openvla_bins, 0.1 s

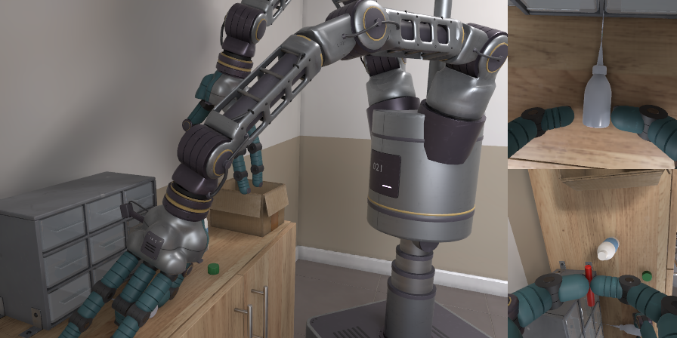R -116 -22 1026, -28 88 38, 81 43 -40, 1, tips 0 -19 209, 37 133 228, 0 10 210, -37 141 225. L -211 281 764, -37 89 25, 35 -12 93, 46, tips 0 39 207, 37 -164 206, 0 -36 211, -37 -164 206. Camera 442, 0 -98 -21

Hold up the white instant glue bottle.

128 128 128 128 128 128 0 128 128 128 128 128 128 128 128 128 128 128 128 128 128 128 128 128 128 59 128 128 128 128 128 128 128 128 128 128 128 128
